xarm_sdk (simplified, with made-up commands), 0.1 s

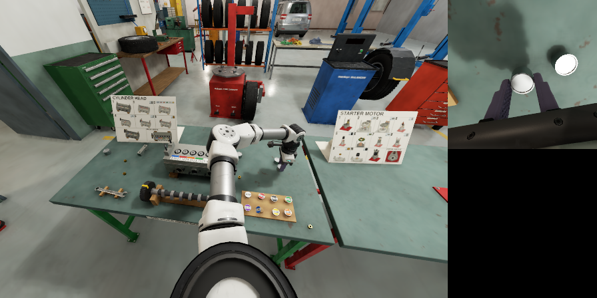R 803 -220 855, 1 0 -100, 100 1 1, 34. Base. Camera 251 11 1477, 71 10 -69, 14 -99 0
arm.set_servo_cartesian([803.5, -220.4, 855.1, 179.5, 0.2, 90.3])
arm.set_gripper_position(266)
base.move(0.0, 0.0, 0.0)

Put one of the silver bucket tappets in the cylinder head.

arm.set_servo_cartesian([801.1, -192.2, 888.2, 179.6, 0.2, 90.3])
arm.set_gripper_position(0)
base.move(-0.2, -0.2, 0.0)
